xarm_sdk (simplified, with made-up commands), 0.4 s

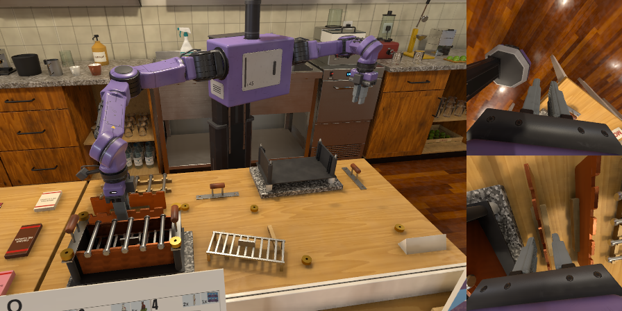R 372 -674 64, -1 0 -100, -91 41 1, 30. L 370 330 213, 0 0 -100, 100 6 0, 18. Base. Camera 1112 -771 636, -73 47 -49, 54 84 0
right.set_servo_cartesian([372.0, -674.0, 64.4, 179.3, -0.2, -114.1])
right.set_gripper_position(274)
left.set_servo_cartesian([370.4, 330.4, 212.9, -179.9, -0.2, 93.6])
left.set_gripper_position(166)
base.move(0.0, 0.0, 0.0)

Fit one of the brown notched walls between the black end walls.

right.set_servo_cartesian([372.1, -674.0, 58.3, 179.5, -0.2, -114.1])
left.set_servo_cartesian([370.1, 330.6, 212.9, -179.9, -0.2, 93.6])
